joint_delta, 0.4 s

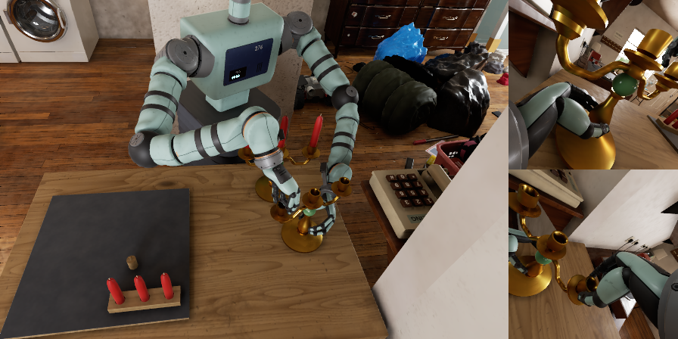R joints 56 54 -28 105 82 -105 73, 567 -238 188, 4 -3 -100, 100 8 4, 19, tips 13 18 104, 13 61 106, 5 38 58. L joints 69 18 -79 56 31 12 114, 585 -138 53, -14 -95 -26, -99 15 1, 31, tips 13 -15 104, 18 -58 105, 4 -60 105. Torso joints 258. Base. Camera 884 -623 790, -53 47 -71, 61 79 7

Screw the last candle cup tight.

R500500500499500500500487t484510500i514490500m500500499 L499498500498499501498485t498481495i499512497m500508498 B500500500
